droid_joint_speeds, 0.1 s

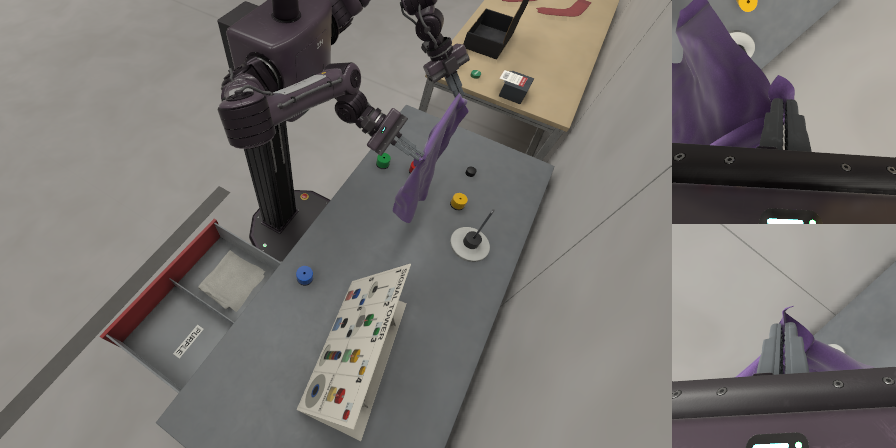R joints 128 43 -110 134 -73 -48 43, 541 -135 1258, 95 2 -31, -21 -70 -68, 2. L joints 136 43 -110 118 -74 -3 119, 541 154 1254, 64 0 -77, 54 71 45, 2. Torso joints 814. Base. Camera 679 -800 1937, -26 47 -85, 86 52 3

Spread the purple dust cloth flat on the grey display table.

[-0.01, -0.01, -0.01, -0.03, 0.03, 0.00, -0.03, 0.97, -0.01, 0.00, -0.01, -0.02, 0.01, 0.00, -0.02, 0.97, 0.000, -0.016, -0.173, 0.02]
